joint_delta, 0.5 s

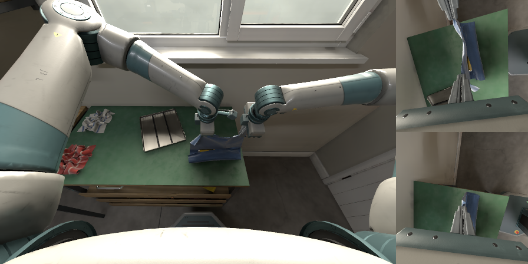R joints 98 47 -109 134 -111 76 0, 508 -210 189, 26 0 -97, -97 1 -26, 1. L joints 106 8 -114 118 78 -69 22, 509 -35 192, 26 0 -97, -97 1 -26, 2. Torso joints 772. Base. Head 0 52. Camera 131 -2 690, 61 0 -79, 0 -100 0

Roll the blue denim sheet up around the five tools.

R492495485495599493476499 L464509519498597511455498 T499 B500500500 E501500
